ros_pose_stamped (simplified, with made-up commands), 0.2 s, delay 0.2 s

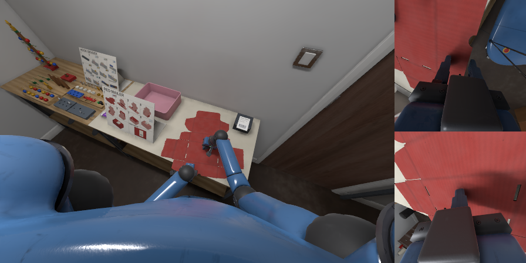R 500 25 16, 9 38 -92, 0 -92 -38, 0. L 325 88 9, 31 0 -95, -95 0 -31, 44. Base. Camera 96 11 848, 53 9 -84, 16 -99 0
right_pose: {position: {x: 0.5005, y: 0.0248, z: 0.0160}, orientation: {x: -0.980, y: 0.010, z: -0.042, w: 0.195}}
right_gripper: {position: 0.0000}
left_pose: {position: {x: 0.3247, y: 0.0882, z: 0.0090}, orientation: {x: -0.698, y: 0.698, z: -0.110, w: 0.113}}
left_gripper: {position: 0.0440}
base: {forward: 0.0000, left: 0.0000, turn_left: 0.000}

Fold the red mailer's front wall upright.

right_pose: {position: {x: 0.5007, y: 0.0240, z: 0.0070}, orientation: {x: -0.981, y: 0.010, z: -0.043, w: 0.191}}
right_gripper: {position: 0.0002}
left_pose: {position: {x: 0.3382, y: 0.0896, z: 0.0096}, orientation: {x: -0.699, y: 0.698, z: -0.110, w: 0.113}}
base: {forward: -0.0003, left: -0.0001, turn_left: 0.000}
